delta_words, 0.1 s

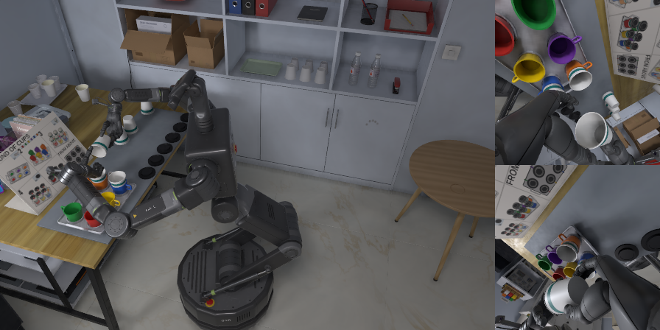R -668 1104 1427, -12 7 -99, -1 100 7, 49, tips 15 13 125, 24 77 125, 6 77 125, -10 40 64, -22 39 59. L -681 1112 1313, 13 -6 99, 1 -100 -7, 93, tips 15 7 124, 23 -100 125, 6 -101 125, -10 -40 66, -21 -39 60. Base. Camera 2094, -1 66 75, 100 1 0

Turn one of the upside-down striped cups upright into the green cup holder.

R right 0 close 3t500502500i500499500m500499500r500500500l500500500 L away 3 open 1m500500500l500500500 B500500500
